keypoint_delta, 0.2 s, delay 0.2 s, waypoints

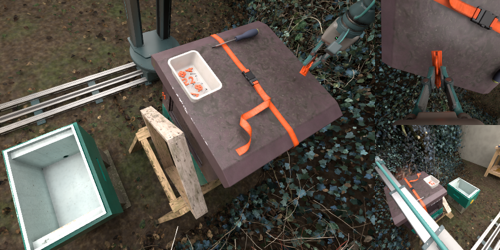R 461 417 425, 0 100 0, -79 0 61, 11. Base. Camera 1454, 12 91 39, 99 -13 0

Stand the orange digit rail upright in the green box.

R500498500491499506508499493
